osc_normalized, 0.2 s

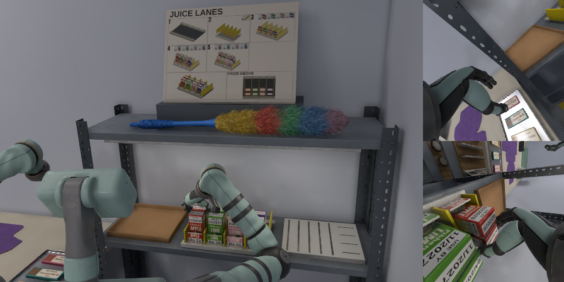R 583 -214 88, 56 -23 -79, 24 96 -11, 53, tips 13 6 105, 18 72 106, 3 72 105. L 492 208 188, 0 0 -100, -99 13 0, 48, tips 12 -9 104, 17 -70 105, 4 -70 105. Base. Camera -478 -273 648, 96 1 -29, -1 -100 -4

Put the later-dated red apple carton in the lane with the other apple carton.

[0.001, 0.002, 0.059, 0.000, 0.000, 0.000, -0.33, -0.006, 0.008, 0.000, 0.000, 0.000, 0.000, 0.000, 0.000, 0.000, 0.000, 0.000, 0.000, 0.000, 0.000, 0.000, -0.19, 0.000, 0.000, 0.000, 0.000, 0.000, 0.000, 0.000, 0.000, 0.000, 0.000, 0.000, 0.000]
